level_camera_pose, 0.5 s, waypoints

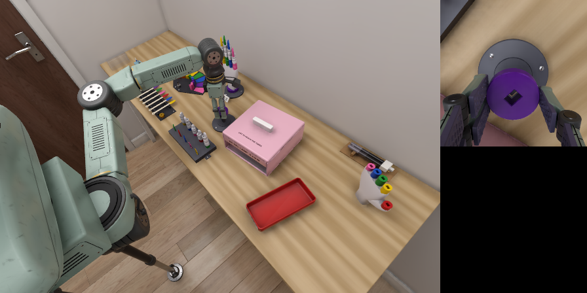R -90 633 671, 0 100 0, 13 0 99, 51. Base. Camera 1495, -12 79 60, 99 15 0
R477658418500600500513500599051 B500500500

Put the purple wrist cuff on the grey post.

R478662418500600500513500599042
